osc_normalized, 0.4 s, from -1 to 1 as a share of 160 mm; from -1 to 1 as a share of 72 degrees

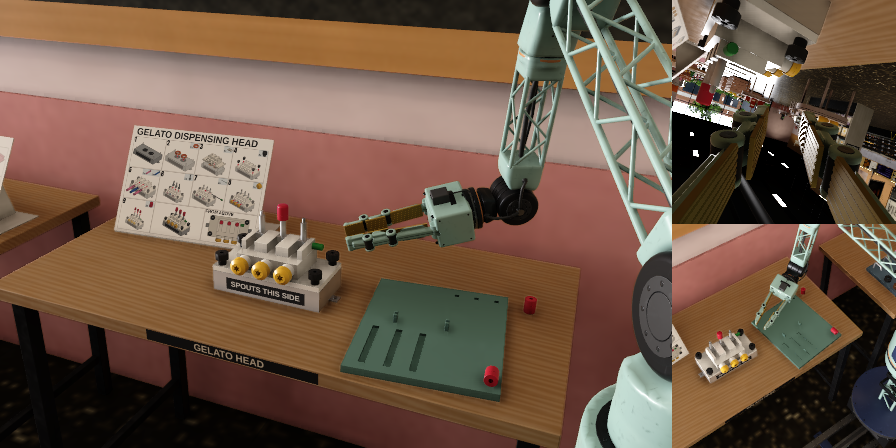R 613 -500 186, 89 37 -25, -43 88 -20, 36. Base. Camera 206 712 765, 32 -86 -40, -93 -36 2

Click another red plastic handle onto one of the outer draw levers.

[-0.628, 0.228, -0.065, -0.136, 0.135, 0.247, 0.59, 0.000, 0.000, 0.000]
